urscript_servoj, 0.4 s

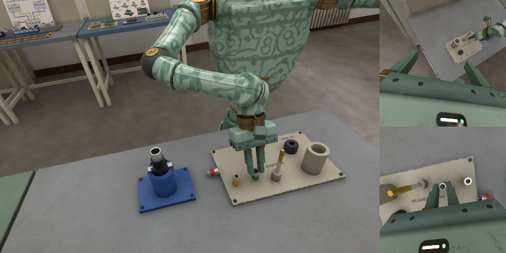R joints 76 36 -80 93 -149 87 25, 580 -171 901, 37 5 -93, 14 -99 0, 18. L joints 80 59 -30 129 127 -115 -110, 437 225 1224, 56 -38 -73, -55 -84 2, 110. Torso joints 329. Base. Camera 943 -342 1363, -78 2 -62, 9 99 -9
servoj([1.3218, 0.6354, -1.3999, 1.6226, -2.6049, 1.5136, 0.4371]) # right
rq_move(213) # right
servoj([1.3990, 1.0354, -0.5176, 2.2579, 2.2240, -2.0129, -1.9252]) # left
rq_move(0) # left
set_torso([0.329])
set_base([0.000, 0.000, 0.0000])

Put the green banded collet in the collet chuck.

servoj([1.3301, 0.6397, -1.3980, 1.6229, -2.5975, 1.5196, 0.4290]) # right
rq_move(253) # right
servoj([1.3996, 1.0344, -0.5184, 2.2571, 2.2238, -2.0135, -1.9249]) # left
